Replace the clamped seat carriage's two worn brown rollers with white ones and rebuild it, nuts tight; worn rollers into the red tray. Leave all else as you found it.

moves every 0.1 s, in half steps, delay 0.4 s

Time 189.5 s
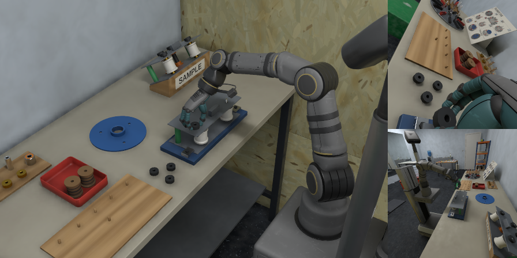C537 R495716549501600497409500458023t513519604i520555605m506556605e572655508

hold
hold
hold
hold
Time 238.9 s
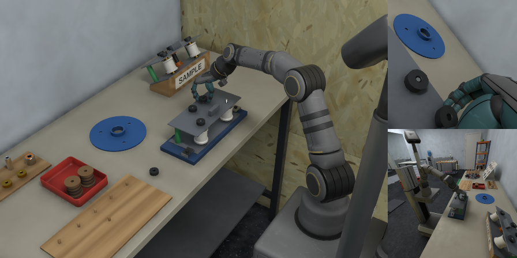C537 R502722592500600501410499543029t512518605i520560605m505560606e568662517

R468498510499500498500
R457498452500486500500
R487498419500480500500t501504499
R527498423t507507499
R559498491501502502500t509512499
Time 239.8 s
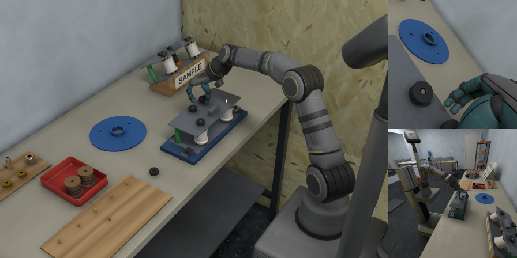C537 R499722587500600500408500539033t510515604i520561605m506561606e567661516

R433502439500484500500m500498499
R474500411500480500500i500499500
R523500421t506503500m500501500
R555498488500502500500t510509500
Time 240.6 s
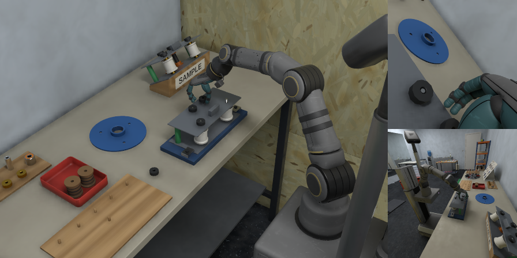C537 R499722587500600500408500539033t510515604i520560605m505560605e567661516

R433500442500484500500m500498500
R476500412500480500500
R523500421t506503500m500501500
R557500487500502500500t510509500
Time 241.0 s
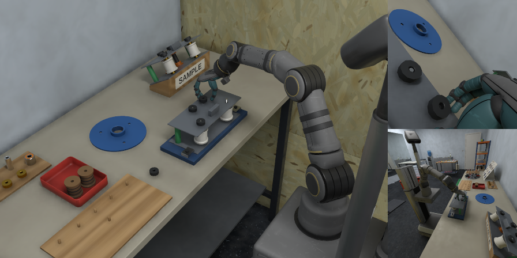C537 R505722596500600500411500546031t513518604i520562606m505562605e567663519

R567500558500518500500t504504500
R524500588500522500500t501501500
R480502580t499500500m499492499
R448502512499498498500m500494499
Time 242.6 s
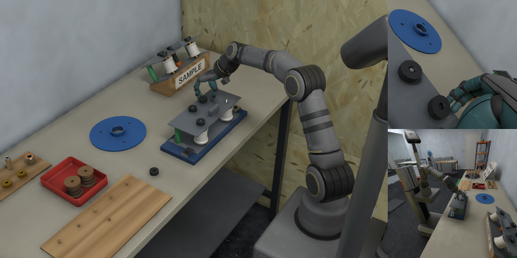C537 R505722596500600500411500546031t514518604i520563606m506562605e567663519

R569500554500516500500t504504500
R530500557500514500500t501501500
R493502532499506498500
R480502502m498492498
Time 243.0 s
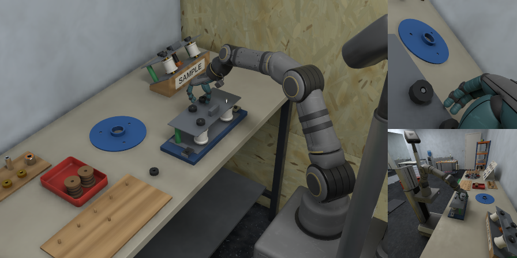C537 R499722587500600500408500539033t510515604i520560605m506560605e567661516

R477502492t499500500i498492499m499497499
R487502495500498500500m500499500
Rm500501500
Ri500501500
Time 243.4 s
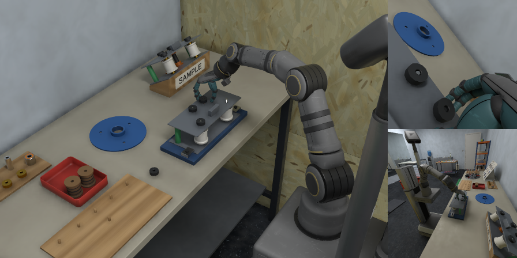C537 R505722593500600500410500544033t513518604i521566606m506562606e569661517

R500498500m500501500
hold
hold
hold
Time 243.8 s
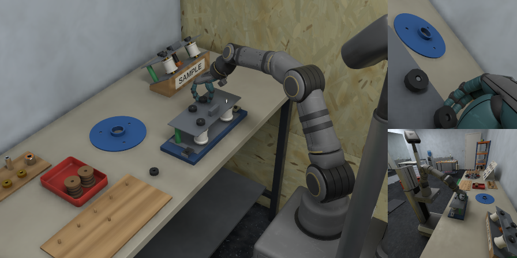C537 R502723592500600500410500543029t513518604i519559605m505560605e567662518

R499498498
hold
hold
R500500500
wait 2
R494500531500506500500
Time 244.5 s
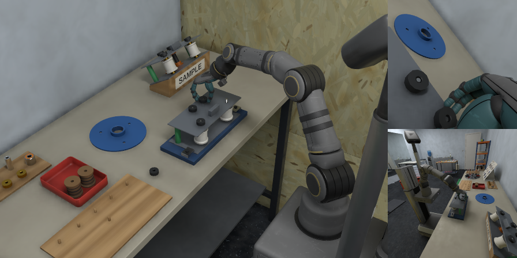C537 R502722591500600500410500543030t513518604i520560605m505561605e567662517

R487500548500510500500
R469500512500500500500
R458502454500488500500
R487500419500482500500t500506499
R526500426t506509500
R559500491500504500500t507512499
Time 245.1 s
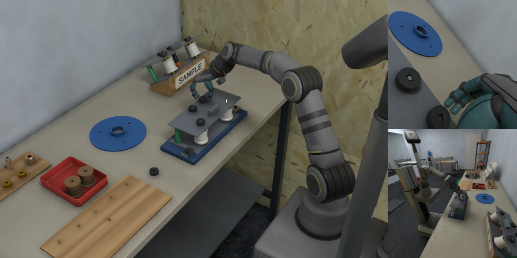C537 R501722595500600500411500545034t513514605i520560605m505561605e566664519

R568500560500518500500t503504500
R524500588500520500500t501500500
R480502580t499498501m498492499
R448504512500498500500i499494500m499493499
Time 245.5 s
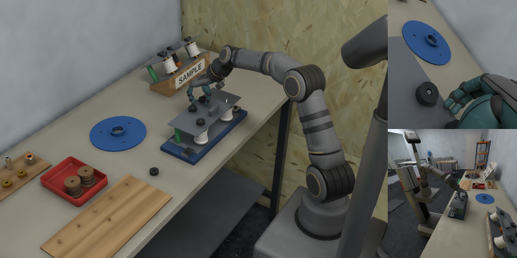C537 R500722586500600500408500539030t512517604i520560605m505561605e567661516

R432502440500484500500t499499500m500498500
R476500412500480500500i500499500
R523500421500486500500t506504500m500501500
R556498490500504500500t509510500m500501500
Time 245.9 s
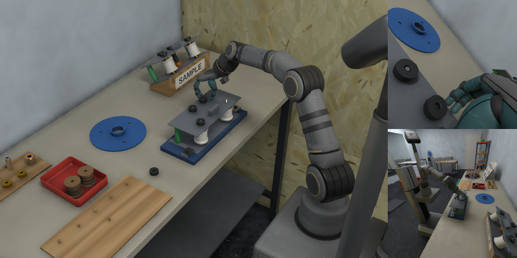C537 R504722597500600500411500546030t513519605i520562605m505561605e567663519

R568500560500518500500t503504500
R524500588500520500500t501501500
R481502579m499492498
R446502510500498500500t499499500m499494499
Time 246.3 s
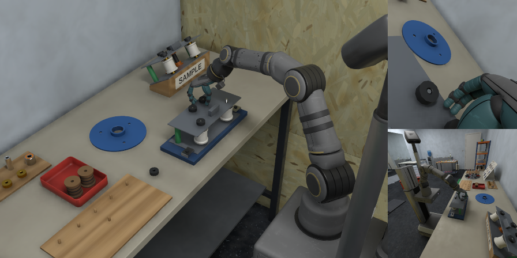C537 R500723586500600500408500539031t511516605i520560605m505560605e567661516

R433500442500484500500m500498500
R476500412500480500500
R521500422500486500500t506504500m500501500
R556500490500504500500t509510500
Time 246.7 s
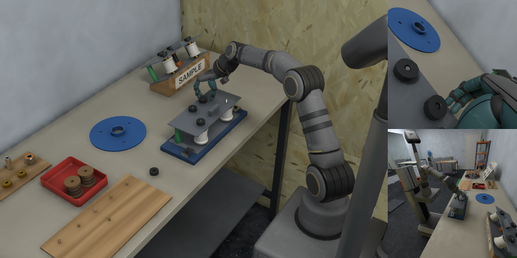C537 R504723597500600500411500546030t513519605i520562605m505561605e567663519

R568500560500518500500t503504500
R524500588500520500500
R481502579t499500500m499492499
R446502510500498500500t499499500m499494499
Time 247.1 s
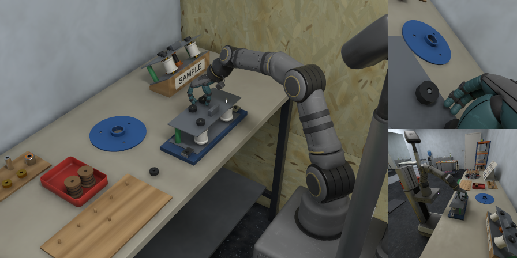C537 R499723587500600500408500539033t510515605i520561605m505560605e567661516

R432500440500484500500m500498500
R476500412500480500500
R521500422500486500500t506504500
R558500489500504500500t509510500
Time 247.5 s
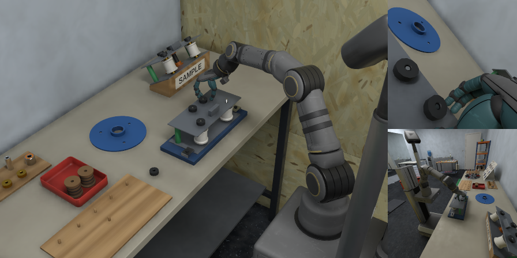C537 R504723597500600500411500546030t513519605i520562605m505561605e567663519

R568500560500518500500t503504500
R524500588500520500500t501501500
R480502580t499500500m498492498
R448502512499498498500m499494498
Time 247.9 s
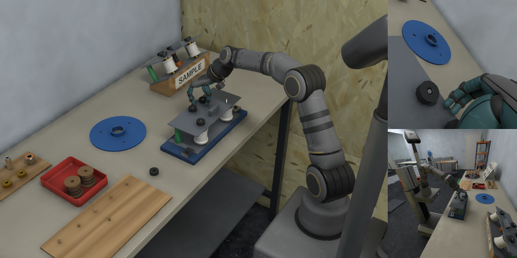C537 R500723586500600500408500539032t512516605i520561605m505560605e567661516

R435500441500484500500m500499500
R476500412500480500500
R517500420
R529500472500498500500t509509500
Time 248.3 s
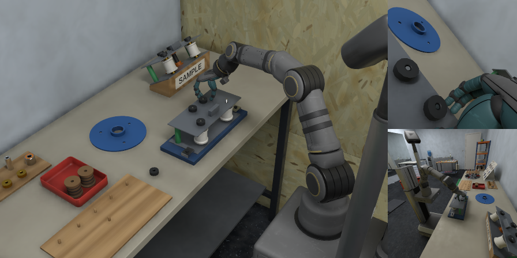C537 R503723597500600500411500546030t513518605i520562605m505561605e568663519

R524500527500508500500t503503500
R508500543500510500500t501501500
R501500536
Rt499500500m499498499
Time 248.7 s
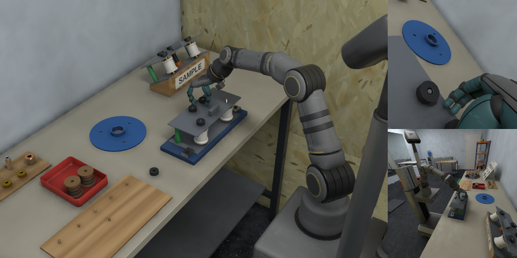C537 R500723586500600500408500539031t511516605i520561605m506561606e567661516

hold
hold
hold
hold
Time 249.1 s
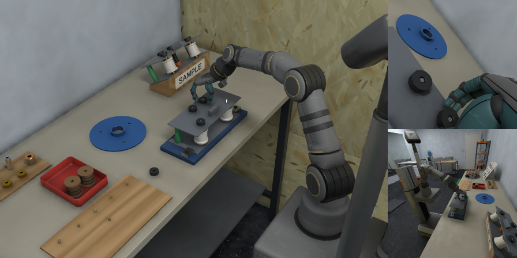C537 R502723591500600500410500543030t513518605i520561605m506561606e568661517

R494500531500506500500
R488500550500508500500
R469500512500500500500
R458500454500486500500
R486498417500482500500t501505499
R525500424500488500500
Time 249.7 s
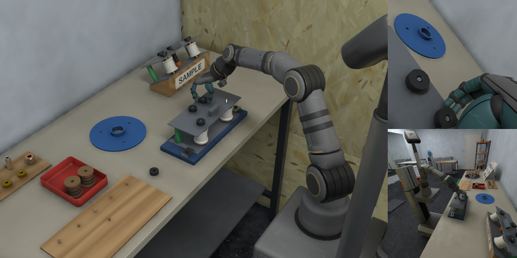C537 R502723592500600500410500543030t513518605i520561605m505560605e567662518

R559498491500506500500t508512499
R568500560500520500500t503504500
R524500588t501500500
R486502585t499498501
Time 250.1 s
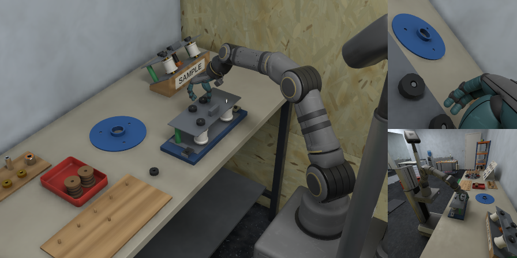C537 R498723591500600500409500541038t506509605i520561605m505560605e566663518

R476502532500504500500m499493499
R476500473500494500500m500498500
R492500454500492500500m501500500
Rm500501500
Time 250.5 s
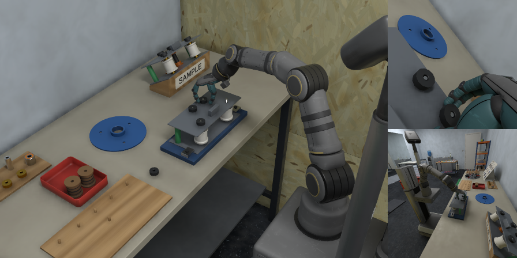C537 R504723591500600500410500544033t514520604i522565606m506566606e569661517

Rm500501500
hold
hold
hold
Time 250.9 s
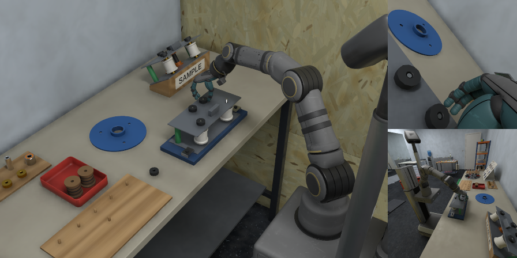C537 R502723593500600500410500544031t511517605i520561605m505560605e567663519

R500498500500476500500
R500498500500454500500
R501498502500434500500
R501500502500430500500t501505500i500497500m500497500
R501500502500446500500t501507500i500495500m500495500
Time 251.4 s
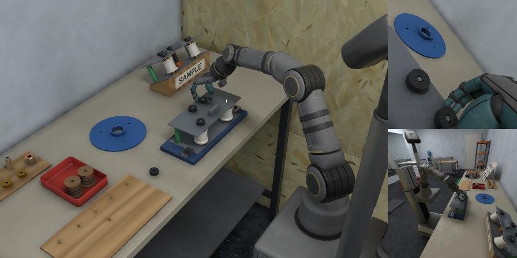C537 R502723591500600500410500543030t512517605i520561605m505561605e567662517

hold
R500500500t500501499i500495500m500495500
R500500500500494500500t500508498i500497499m500497499
Rt501521493i499491497m500492496
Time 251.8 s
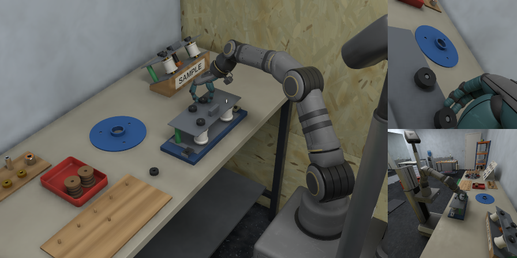C537 R502723591500600500401500517029t512518605i520560605m505560605e568667523

Rt502532488i498487496m500487494
Rt502533486i498485495m499486494
hold
R499498498500502500500m499485494
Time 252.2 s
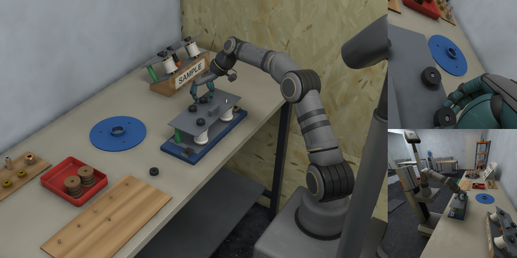C537 R502723591500600500400500503025t514520605i520557606m505557606e568670526

R497498499500506500500
R497498499500510500500
R497498499500516500500
R497498499500526500500
R498498501500538500500
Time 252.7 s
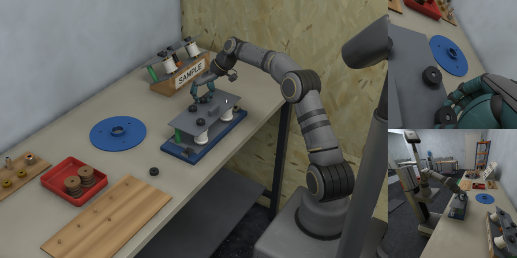C537 R502723591500600500400500503021t514523604i520556605m504557605e568670526

R498498501500550500500
R498498501500560500500
R498498501501564502500
R498498501501566502500t509532486m500484493
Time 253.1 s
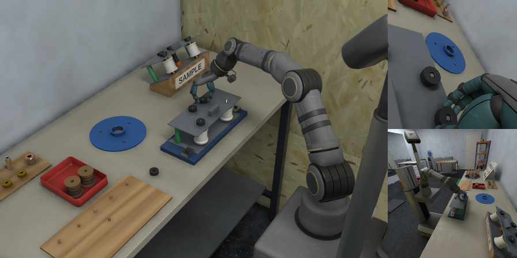C537 R502723591500600500400500510021t512522604i521556605m504557605e568668525

R499498503501566502500
R499498503500564500500
R499498503500558500500t513532487
R501498504500550500500
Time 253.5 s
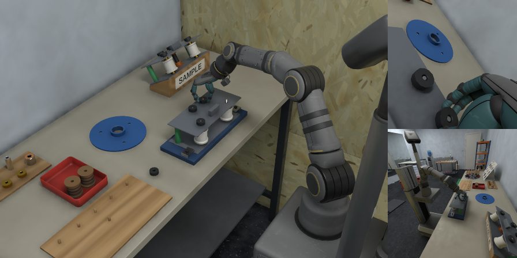C537 R502723591500600500407501536021t508522604i521554605m505557605e568663519

R502498503502542499500t515532486
R503498505502534499500
hold
R503498505500514500500
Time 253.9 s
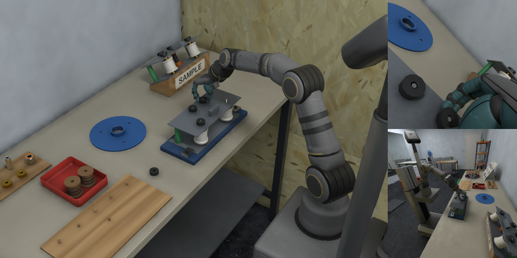C537 R501723591500600499423500564021t506523604i521553605m507558605e565659512

Rt514532486i497489496m498482492
hold
Rt515532485
hold
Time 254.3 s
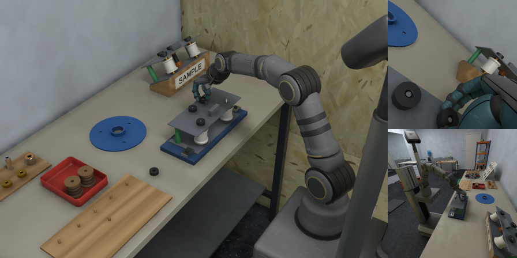C537 R501723591500600500437500577020t508523604i521553604m507559605e562658509

Rt511525490i498491497m498486494
Rt494504499i500498499m499495499
Rt487481506i501504501m501503501
Rt487478507i501505501m501505501
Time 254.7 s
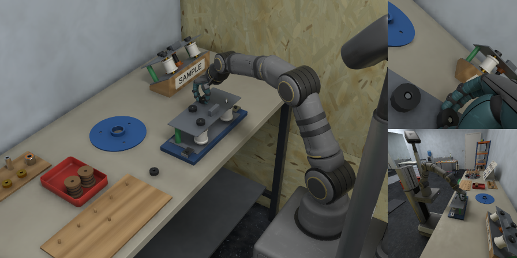C537 R501723591500600500438500579020t510522604i521553604m507559605e562658508

Rt487479506i501505501m501505500
Rt487482504i501504500m500504500
Rt489479503i500507500m500506500
Rt487481501i500508500m499506500
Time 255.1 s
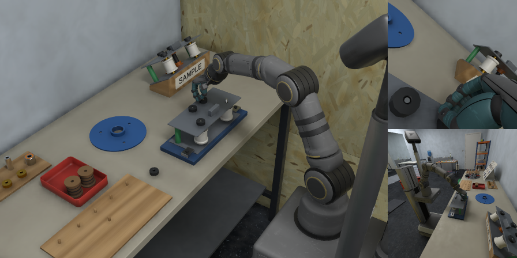C537 R500723591500600500439500579000t524542598i520550604m506556605e561658508

Ri499508501m499503500
Rt499498500i499505501m499500500
R499496498t503503500
R498474497500498500500t504505501m499499500
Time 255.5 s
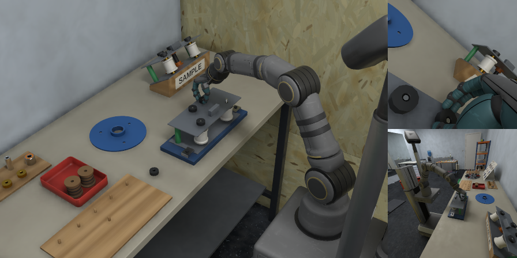C537 R501722591500600500439500580027t514520604i521557604m507562605e562658508

R493448486500496500500t503503501
R473440453500488500500
R449446416500480500500
R429468384500470500500
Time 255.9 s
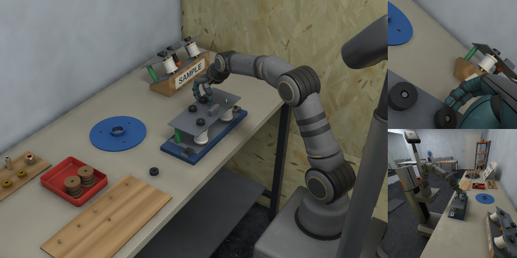C537 R502723591500600500439500579041t510511604i520564605m506565605e562658508

R419488369500464500500
R416506361500460500500
R415518360500458500500
R415528360500456500500
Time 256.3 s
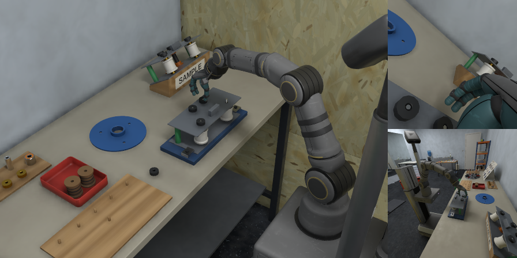C537 R500716588500600500437500577038t512514605i520564605m505564605e563656505

R416536361500454500500
R418548364500454500500
R420558368497456499500
R425574374498460501500
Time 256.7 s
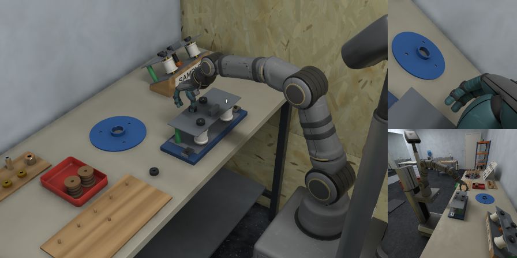C537 R486715566500600500422500562037t512514605i520564605m505564605e564653498

R431588383498462501500
R446596408500468500500
R463594436500476500500
R478570464500484500500
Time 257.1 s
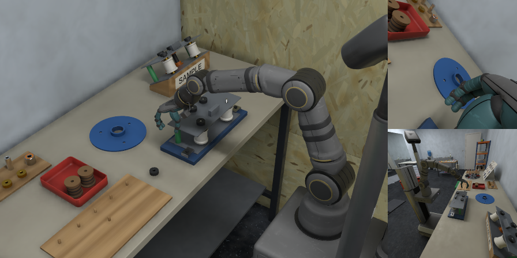C537 R473721545500600501409500542037t512514605i520564605m505564605e561653496

hold
hold
hold
hold
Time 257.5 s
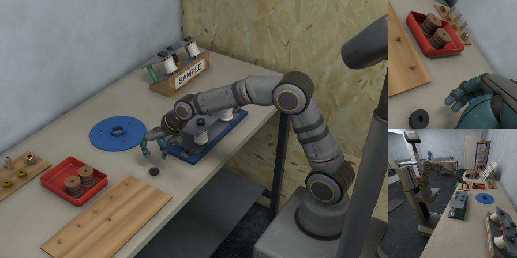C537 R463735529500600500403500525037t512514605i520564605m505564605e555656497

hold
hold
hold
R501500502
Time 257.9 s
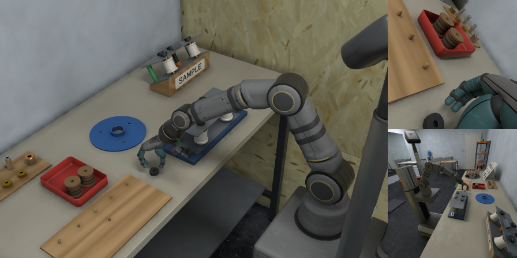C537 R462740527500600500402500522037t512514605i520564605m505564605e553658499

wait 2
R502514503
R501530504
R501540504
R499540503t500503500i500497500m500497500
R501528502t500505500i500495500m500495500
Rt500506500i500495500
Rt500505500i500494500m500495500
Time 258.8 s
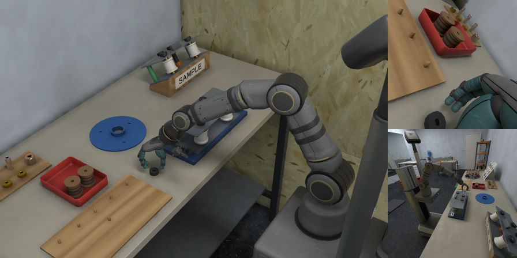C537 R462742527500600500402500522037t512514605i520564605m505564605e553658499

Rt500505500i500494500m500495500
R500500500t500506500i500494500m500495500
Rt500502500i500499500m500499500
Rt501508498i499497499m500499499
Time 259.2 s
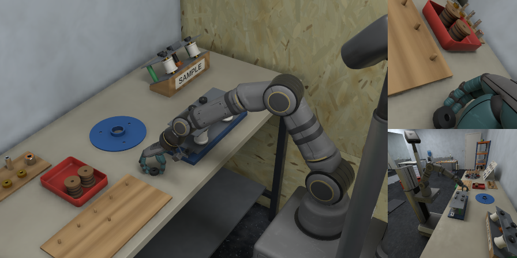C537 R462747528500600500402500522030t513518605i520560605m505561605e551660501

Rt502513496i499495498m500496498
Rt502516496i499493498m500494498
Rt501514496i499492498
R501490502t501514496i499491498m500493498
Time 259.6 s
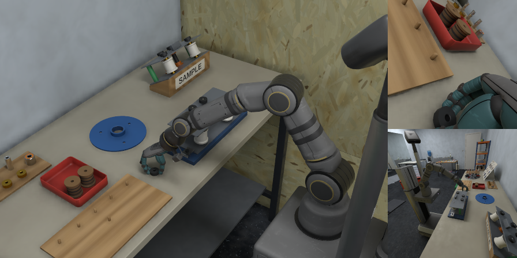C537 R462747528500600500402500522025t512520605i520557606m505557606e551660501

R501482502
R501468502
R501460502
R500466500
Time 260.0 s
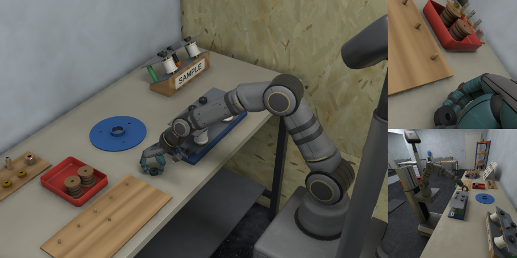C537 R462747528500600500402500522023t513522605i520558606m505558605e551660501

hold
hold
hold
hold
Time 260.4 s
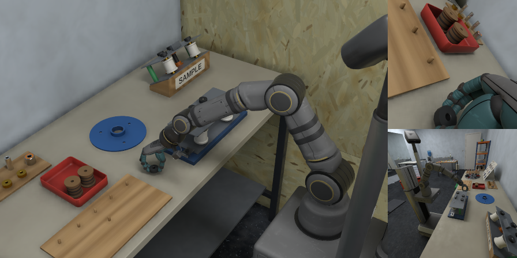C537 R462744528500600500402500522023t512521604i520557606m506557605e552659500

hold
R506472508498498501500
R515446519498494501500
R536416541498490501500
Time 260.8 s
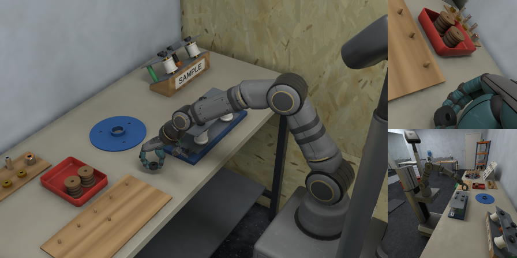C537 R462741528500600500402500522023t512521604i520557606m506557605e553658499

R558404562500486500500
R577404583500482500500
R589410597500480500500
R597422605500476500500
R601432610500476500500
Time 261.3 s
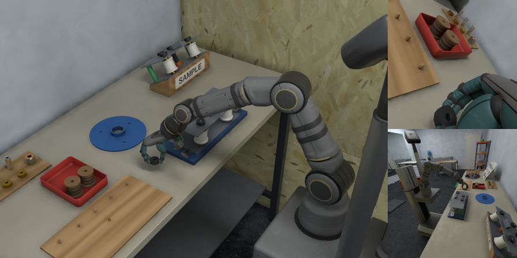C537 R464735530500600500402500520023t512521604i520557606m506557605e556657499

R606442614500474500500
R608450617500474500500
R609458619500474500500
R610466621500474500500
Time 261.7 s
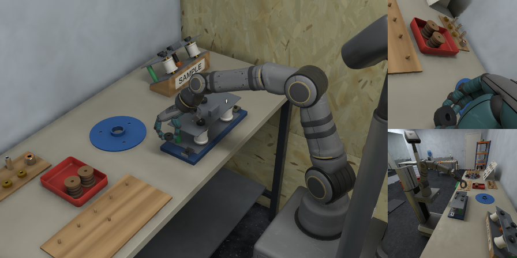C537 R476721543500600500401500510023t512521604i520557606m506557605e566654501

R612476619499474498500
R613486621499476498500
R612500619499478498500t503514497
R609516615500480500500
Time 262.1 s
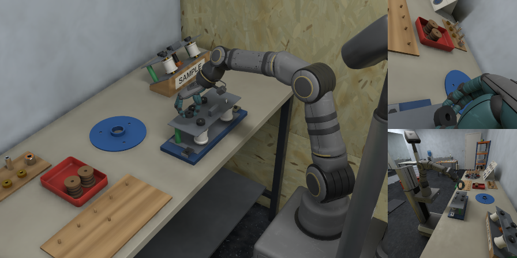C537 R492713560499600500400499496023t512521604i520557606m506557605e570655507

R591540595500484500500
R566554571502488499500
R540548543
R519530521502496499500
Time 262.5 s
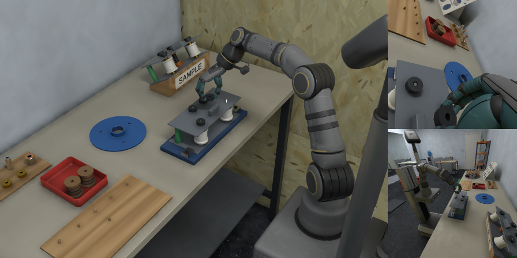C537 R509710578500600500401500483023t512521604i520557606m506557605e573661518

hold
hold
Rt501515496
hold
